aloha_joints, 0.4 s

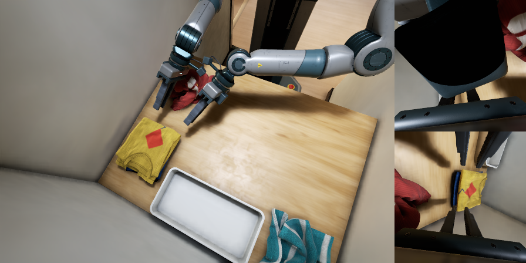R joints -12 3 1 116 -20 -61 -71, 526 -353 120, 67 -34 -66, 67 -10 74, 25. L joints 32 4 -80 88 -10 -52 -16, 553 -220 122, 64 -49 -59, -64 10 -77, 24. Torso joints 930. Camera 789 -23 812, -27 -21 -94, -31 94 -12
[0.560, 0.063, -1.402, 1.528, -0.170, -0.916, -0.280, 0.19, -0.202, 0.056, 0.021, 2.022, -0.346, -1.060, -1.248, 0.19, 0.930]

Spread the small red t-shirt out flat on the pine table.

[0.560, 0.064, -1.402, 1.529, -0.170, -0.916, -0.280, 0.19, -0.168, 0.086, 0.061, 2.079, -0.251, -1.437, -1.383, 0.19, 0.930]
